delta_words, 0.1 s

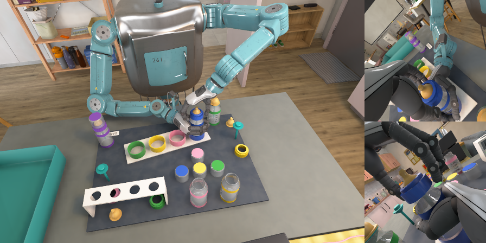R 69 665 610, 99 16 6, 6 0 -100, 4, tips 16 29 121, 24 51 121, 5 43 121. L 26 600 610, 1 100 0, 98 -1 19, 61, tips 15 -9 124, 21 -85 126, 4 -85 125. Base. Camera 734, -3 72 69, 100 5 0

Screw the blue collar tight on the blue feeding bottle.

R right 0 tipaway 0 close 4t504533487i495484492m501494496 L left 1 up 1 away 1 ccw 19 close 1t500500500i501499500m500499500
